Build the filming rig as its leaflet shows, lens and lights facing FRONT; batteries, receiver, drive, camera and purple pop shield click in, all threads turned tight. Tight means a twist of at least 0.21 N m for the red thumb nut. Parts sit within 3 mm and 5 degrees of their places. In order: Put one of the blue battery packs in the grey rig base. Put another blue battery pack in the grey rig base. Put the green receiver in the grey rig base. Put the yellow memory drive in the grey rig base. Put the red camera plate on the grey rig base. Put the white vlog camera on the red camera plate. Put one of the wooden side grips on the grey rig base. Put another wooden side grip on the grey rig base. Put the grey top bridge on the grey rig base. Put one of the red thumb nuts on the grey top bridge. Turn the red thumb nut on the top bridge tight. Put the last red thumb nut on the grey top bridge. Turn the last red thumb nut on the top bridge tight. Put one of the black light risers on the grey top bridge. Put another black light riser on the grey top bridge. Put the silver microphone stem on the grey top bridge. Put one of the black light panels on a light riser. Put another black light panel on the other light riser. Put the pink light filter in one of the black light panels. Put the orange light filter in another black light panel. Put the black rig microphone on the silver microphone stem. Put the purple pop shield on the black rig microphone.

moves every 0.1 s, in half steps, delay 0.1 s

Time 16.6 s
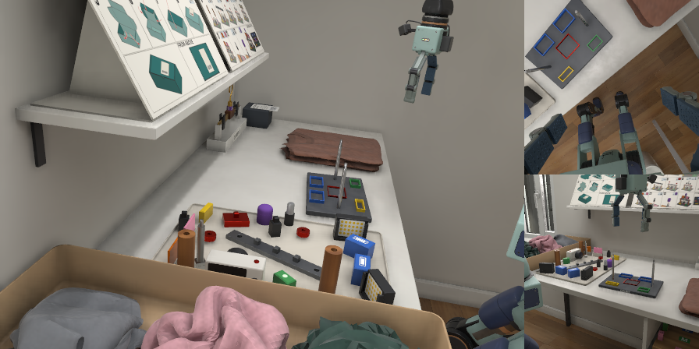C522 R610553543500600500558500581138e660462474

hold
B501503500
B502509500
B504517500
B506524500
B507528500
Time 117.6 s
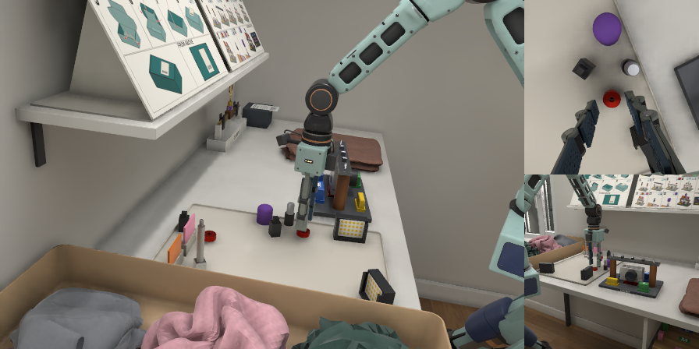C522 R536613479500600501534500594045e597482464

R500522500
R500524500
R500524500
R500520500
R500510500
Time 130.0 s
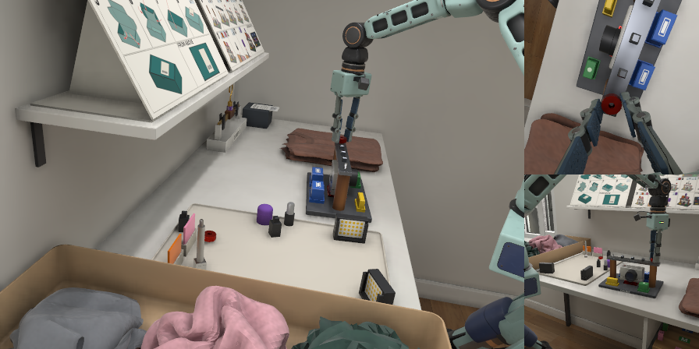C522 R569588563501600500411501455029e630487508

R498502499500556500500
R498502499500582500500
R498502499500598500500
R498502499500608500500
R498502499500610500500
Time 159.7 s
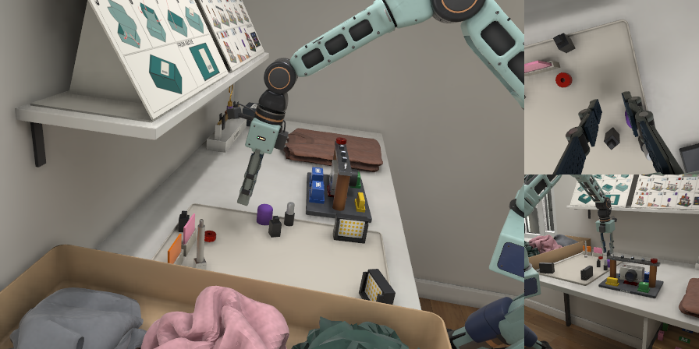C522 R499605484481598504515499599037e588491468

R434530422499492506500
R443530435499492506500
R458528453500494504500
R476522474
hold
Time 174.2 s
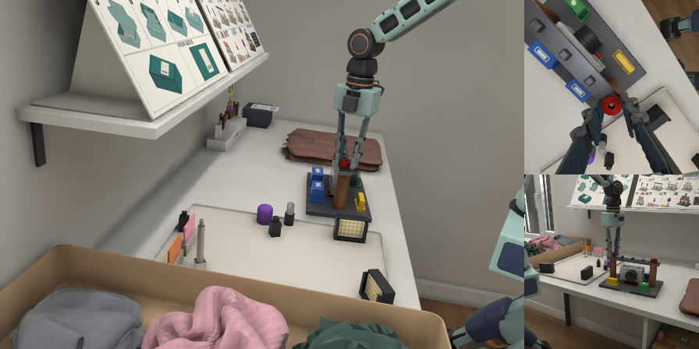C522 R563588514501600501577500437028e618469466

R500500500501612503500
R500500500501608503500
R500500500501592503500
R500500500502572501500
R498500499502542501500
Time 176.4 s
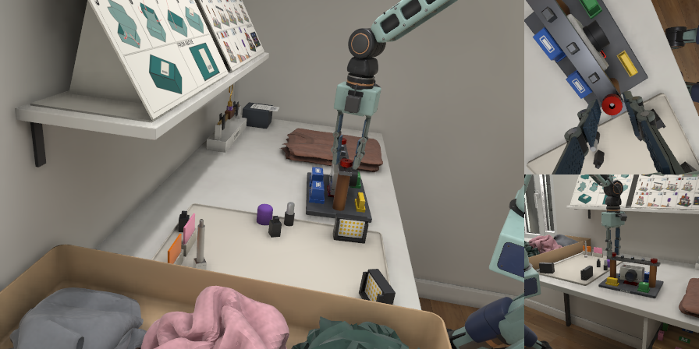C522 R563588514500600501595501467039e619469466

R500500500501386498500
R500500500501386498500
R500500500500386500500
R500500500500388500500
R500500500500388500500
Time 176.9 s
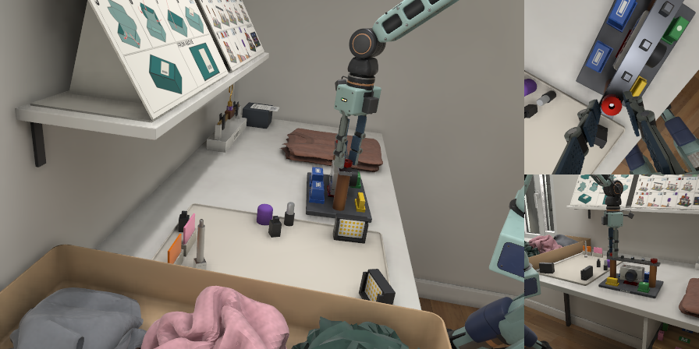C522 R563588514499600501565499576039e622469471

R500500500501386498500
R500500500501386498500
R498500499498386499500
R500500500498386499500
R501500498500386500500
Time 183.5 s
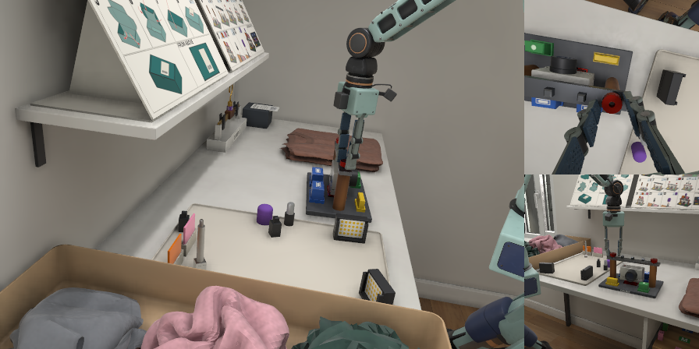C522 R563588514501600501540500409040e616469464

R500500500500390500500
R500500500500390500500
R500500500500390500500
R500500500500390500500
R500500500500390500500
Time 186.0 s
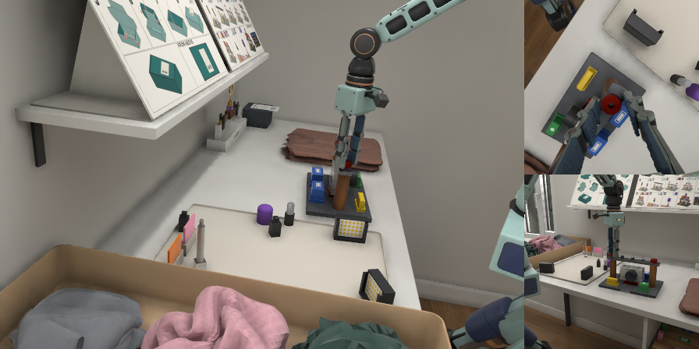C522 R563588514501600501432501427040e632471486

hold
hold
R500502500500502500477
R503504499500508500500
R503504499500530500500
R500500500499556502500
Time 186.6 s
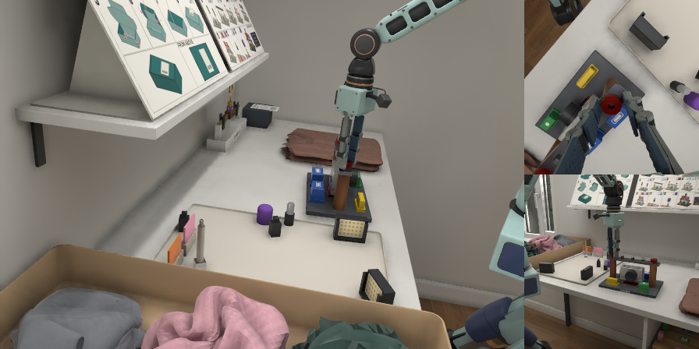C522 R563589514501600500434501425033e632472486

R500500500500584500500
R500500500500602500500
R500500500500610500500
R500500500500612500500
R500500500500612500500
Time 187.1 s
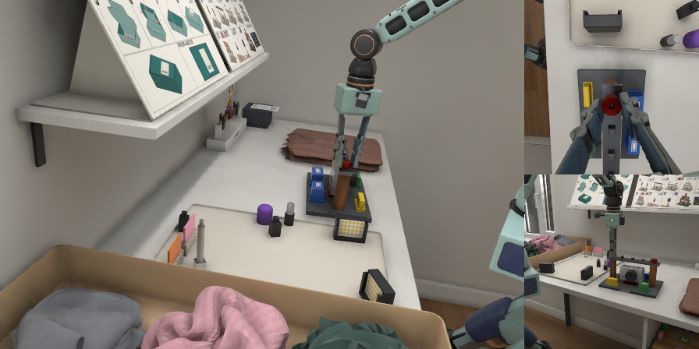C522 R563589514500600500400500495028e629470482

R500500500500612500500
R500500500500612500500
R500500500500612500500
R500500500500614500500
R500500500500610500500
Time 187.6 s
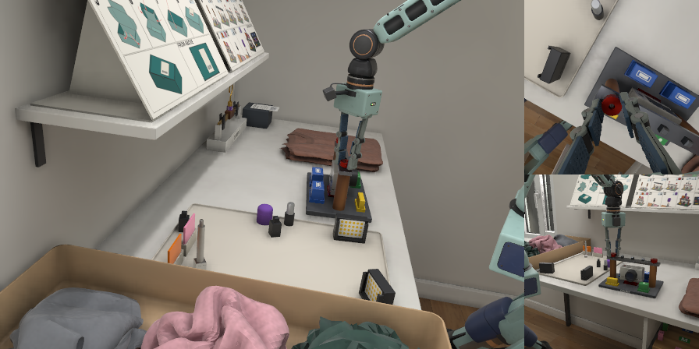C522 R563589514500600501448499585028e625469477

R500500500499612502500
R500500500499612502500
R500500500500612500500
R500500500498612499500
R500500500499610502500
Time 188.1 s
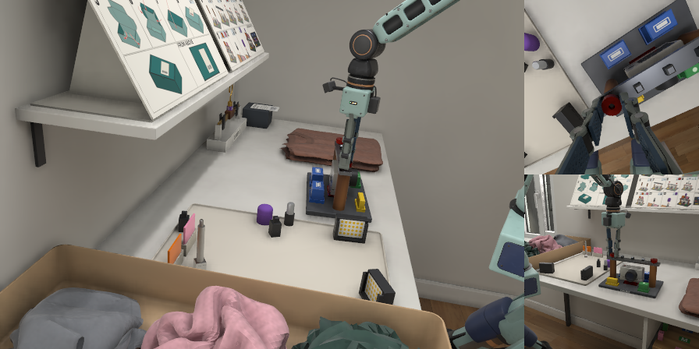C522 R563589514500600501549499587028e623469472

R500500500499612502500
R500500500499612502500
R500500500497612501500
R500500500497612501500
R498500499499614502500
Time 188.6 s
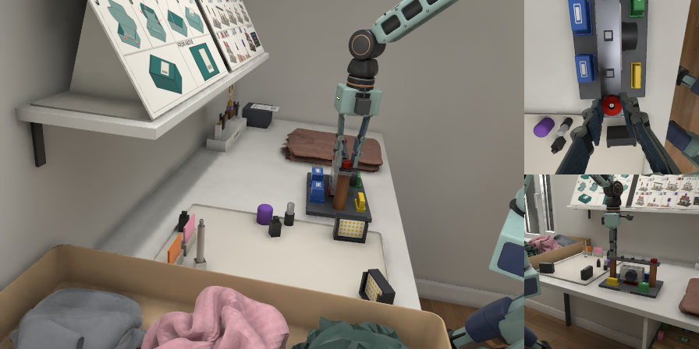C522 R563589514500600501599500489028e619469467

R498500499500612500500
R498500499500610500500
R498500499500614500500
R498500499500612500500
R498500499500612500500
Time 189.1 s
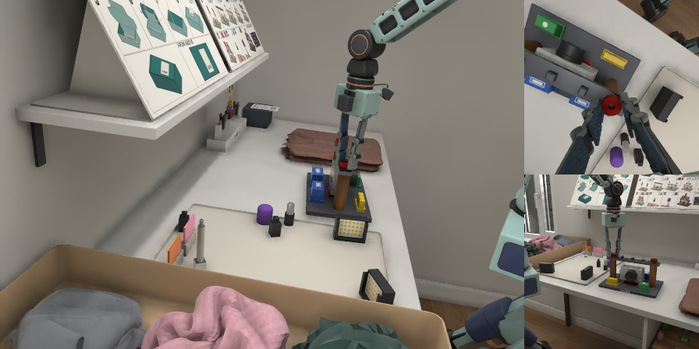C522 R563589514500600501548500412028e616469464

R498500499500608500500
R500500500500594500500
R500500500500570500500
R500498500500538500500
R500498500500514500500
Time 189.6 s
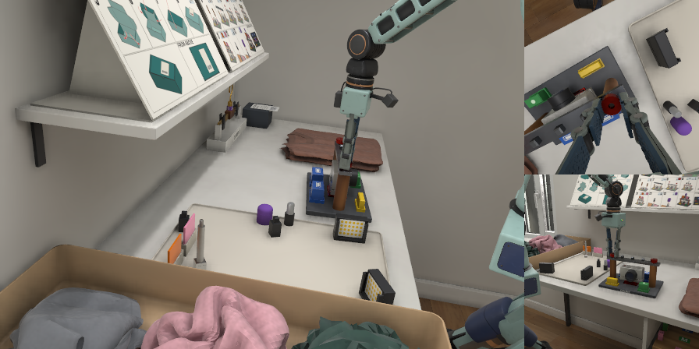C522 R563589514500600500460500408027e612470460

hold
hold
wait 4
R501496498500500500512
R501496498500498500500
R501496498500492500500
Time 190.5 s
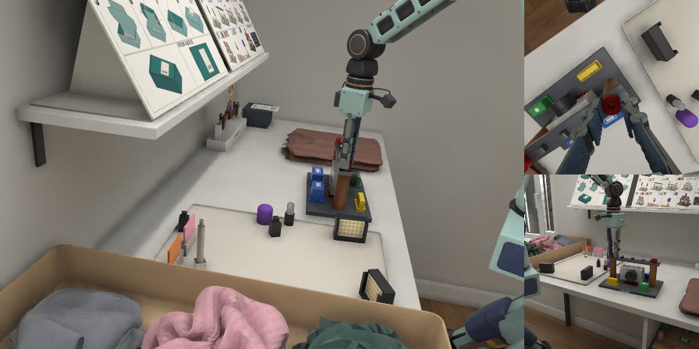C522 R563589514500600500455500411029e612470459

R502500501500484500500
R502500501500464500500
R500500500500442500500
R500500500502418501500
R500502500502398501500
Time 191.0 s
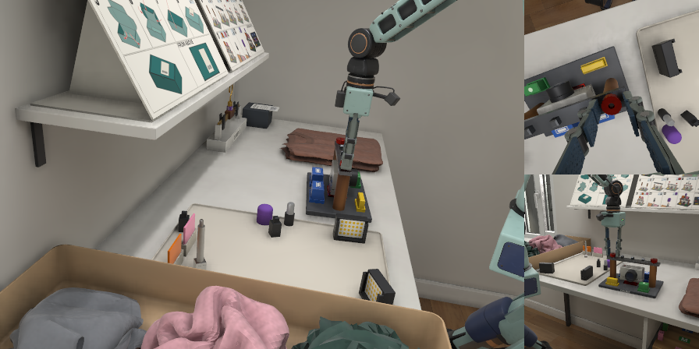C522 R563588514500600501489501401039e614470460

R502500501500392500500
R500500500501388498500
R500500500501390498500
R500500500500390500500
R499500502500390500500
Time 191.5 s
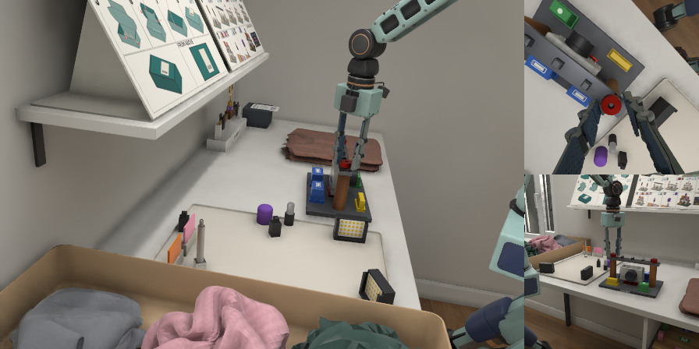C522 R563588514500600501580501440039e617469465

R500500500500388500500
R498500499500388500500
R500500500501390498500
R500500500501390498500
R500500500500390500500
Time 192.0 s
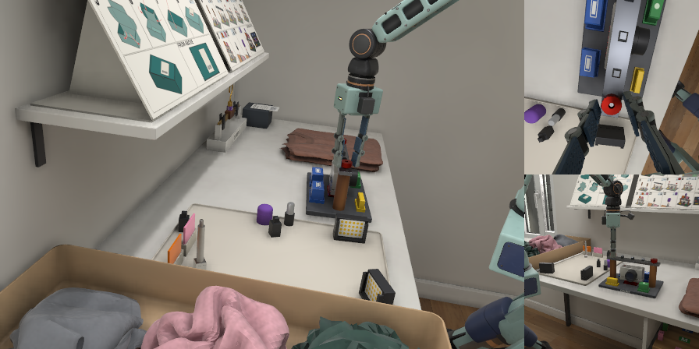C522 R563588514500600501591500540039e621469469

R500500500500390500500
R500500500500388500500
R500500500500390500500
R501500498500390500500
R501500498503390499500
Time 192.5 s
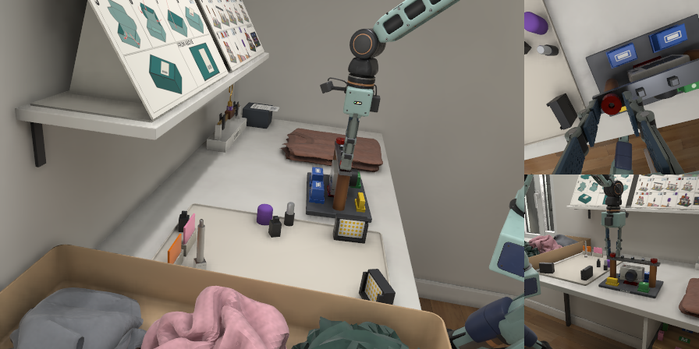C522 R563588514499600500510500600039e623469473

R501500498503390499500
R500500500500390500500
R500500500498388499500
R500500500501390498500
R500500500503390499500
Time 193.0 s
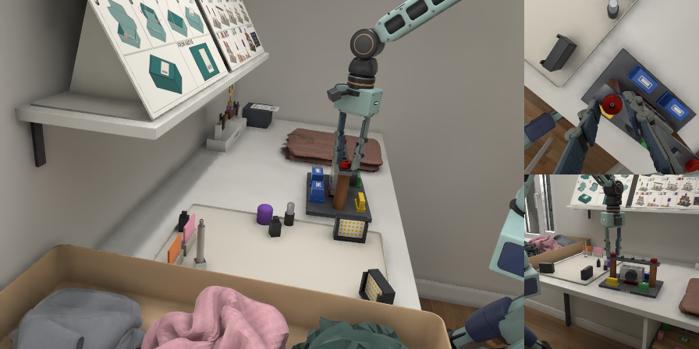C522 R563588514500600500418500558039e626469477

R502500501500390500500e516504523
R502500501500388500500
R502500501500390500500
R501502498501394498500
R500502500500410500500
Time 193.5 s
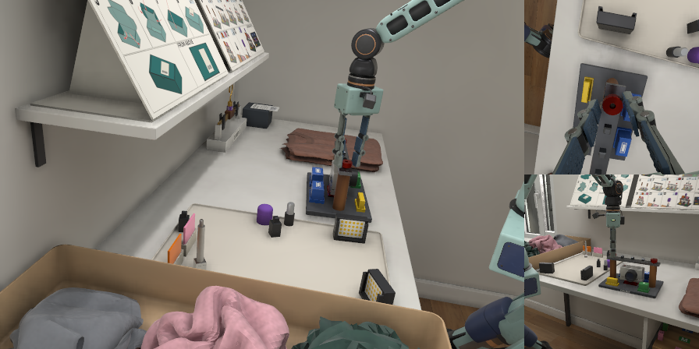C522 R564588514500600501410501457039e630470482

R499500502500430500500
R500500500500460500500
R500500500500488500500
hold
hold
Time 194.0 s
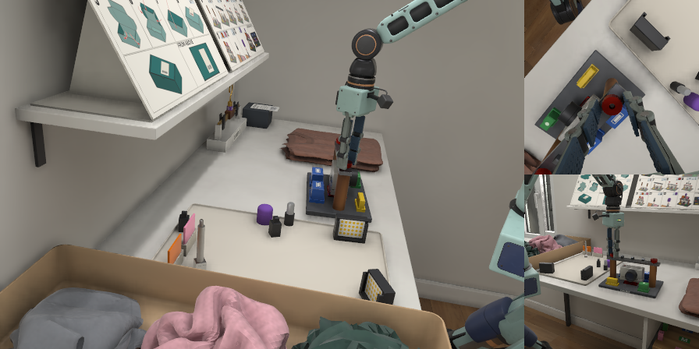C522 R563589514500600501436501423039e632471486

hold
hold
R500502500
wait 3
R498500499500500500478
R498500499500506500500
R498500499500530500500
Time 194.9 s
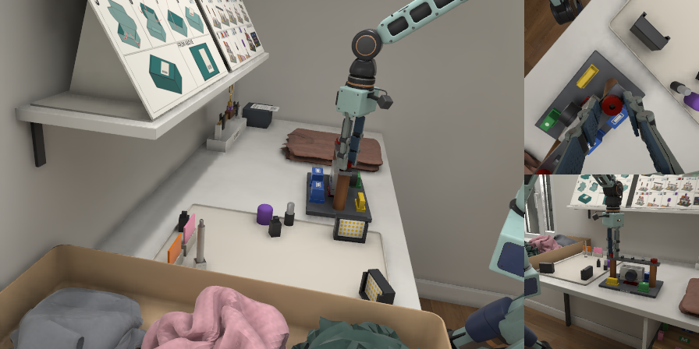C522 R563589514500600501436501423036e632471486

R500500500500556500500
R500500500500582500500
R500500500500602500500
R498500499499610502500
R498500499499610502500
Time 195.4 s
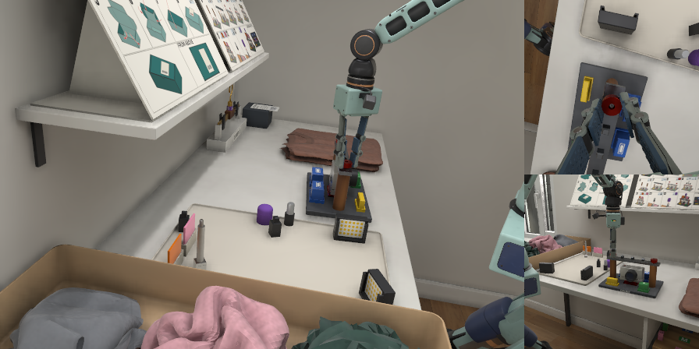C522 R563589514500600501403501474028e629470482

R500500500499614502500
R500500500499612502500
R500500500500612500500
R500500500500612500500
R500500500500612500500
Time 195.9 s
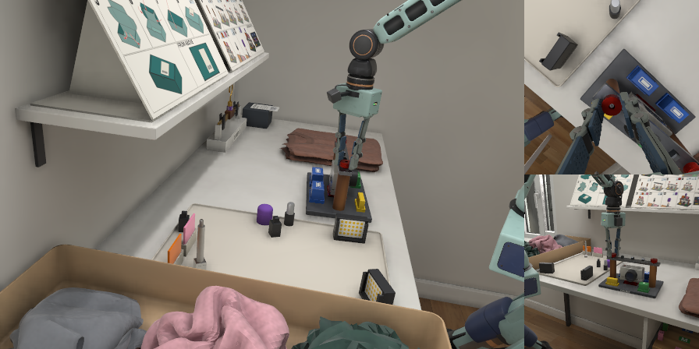C522 R563589514500600500431500572028e626469477

R500500500500612500500
R500500500500610500500
R500500500500610500500
R500500500500612500500
R500500500500612500500
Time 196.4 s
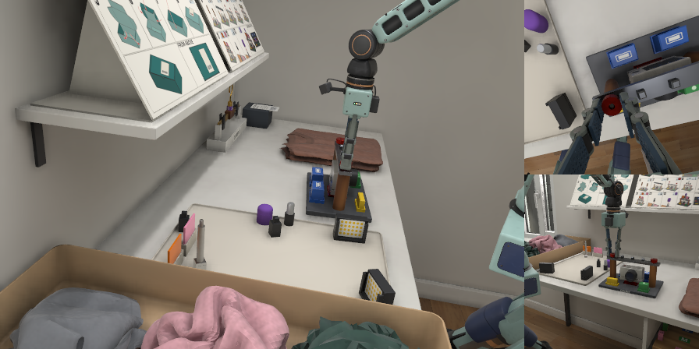C522 R563589514500600501529499596028e623469473

R500500500499610502500
R500500500499612502500
R500500500499612502500
R498500499499610502500
R498500499499612502500
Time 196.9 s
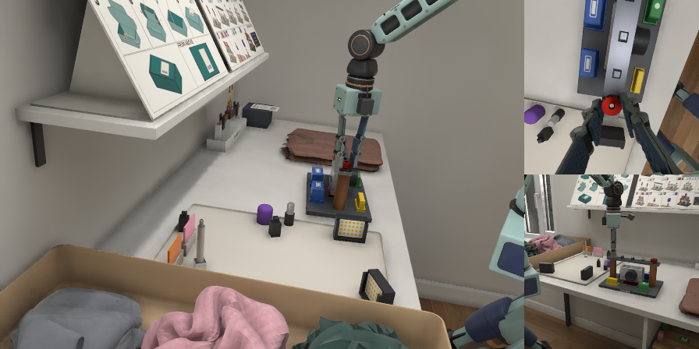C522 R563589514500600501598500521028e620469469

R498500499499614502500
R498500499499610502500
R498500499499610502500
R498500499500612500500
R498500499500612500500
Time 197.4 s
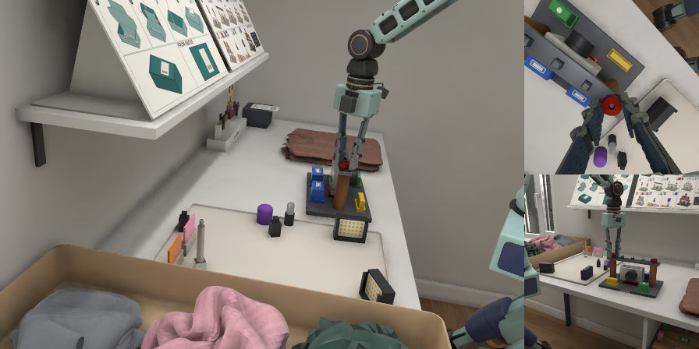C522 R563589514500600500566500425028e616469465

R498500499500612500500
R498500499500610500500
R498500499500594500500
R498500499500570500500
R498500499500538500500
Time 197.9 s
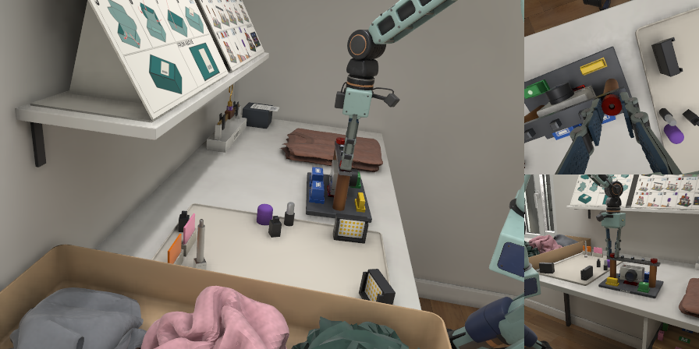C522 R563589514500600500471500404028e613470460

R498500499500512500500
hold
hold
R498500499500498500511
hold
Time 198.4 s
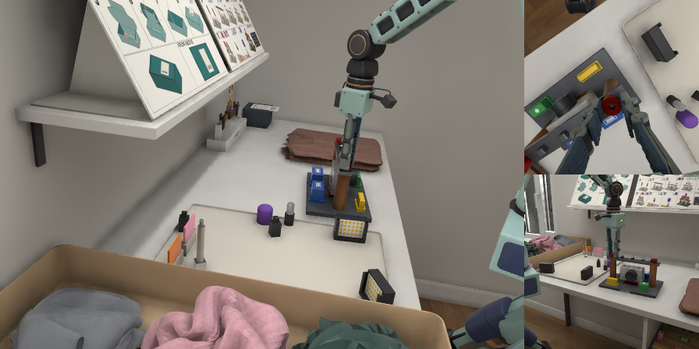C522 R563589514500600500455500411029e612471459

R499498502500494500500
R499496502500484500500
R499498502500464500500
R499500502500440500500
R499500502500416500500
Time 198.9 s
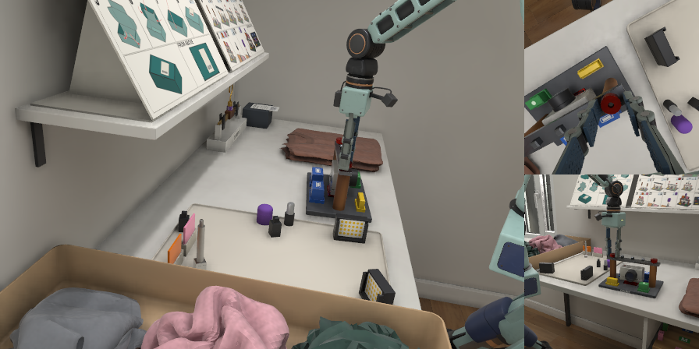C522 R563589514500600500468500405040e612470460

R500498500500398500500
R502500501500392500500
R502500501500392500500
R500500500500390500500
R498500499500392500500
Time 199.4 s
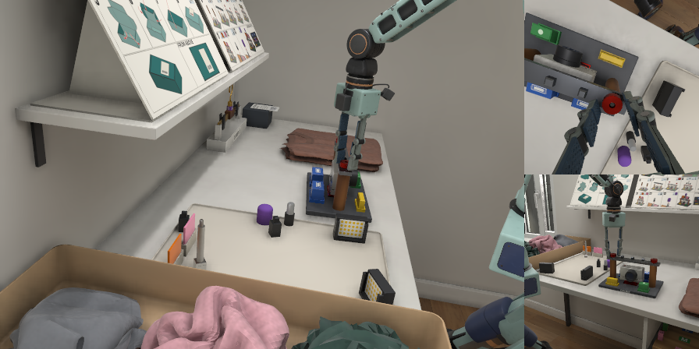C522 R563588514500600501558500418039e616470464

R500500500500390500500
R499500502500390500500
R500500500500388500500
R500500500500390500500
R500500500500390500500
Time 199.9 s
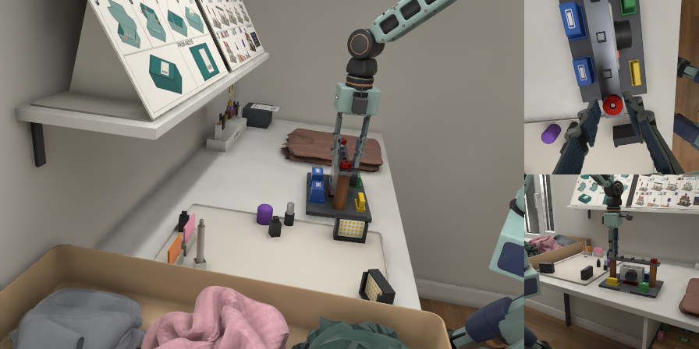C522 R563588514500600501600500510039e619469468

R500500500500390500500
R498500499499392497500
R498500499501390498500
R500502500500390500500
R503500499498388499500
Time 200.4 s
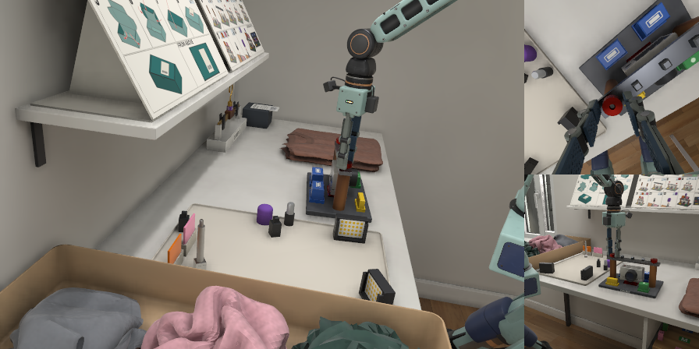C522 R562589514500600501541499591039e622469472

R501500498498388499500
R500500500500390500500
R500500500500390500500
R500500500500388500500
R500500500500388500500
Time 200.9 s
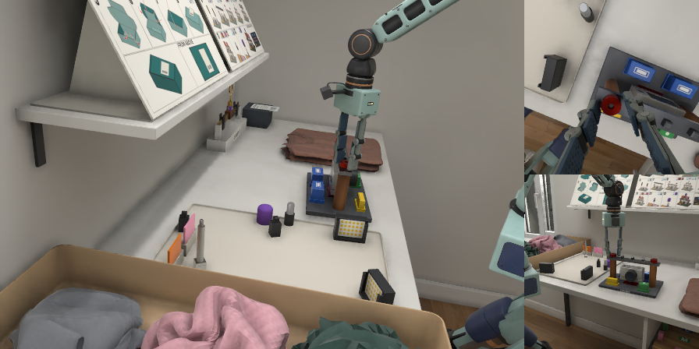C522 R563589514501600500441500581039e625469477

R503500499500390500500
R503500499500390500500
R500500500500390500500
R500502500498388499500e516508527
R500502500498392499500
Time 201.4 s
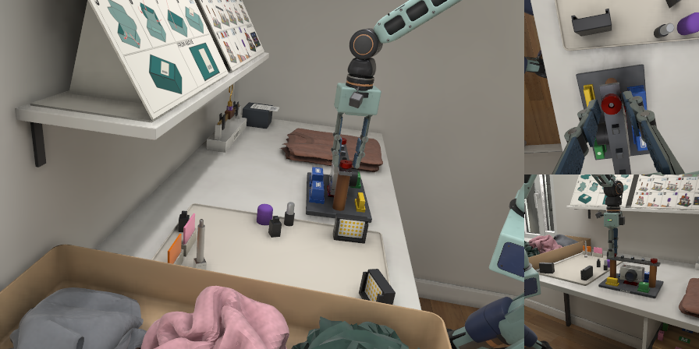C522 R563589514501600501401501489039e628470481

R501500503500408500500
R500498500500430500500
R500500500500460500500
hold
hold
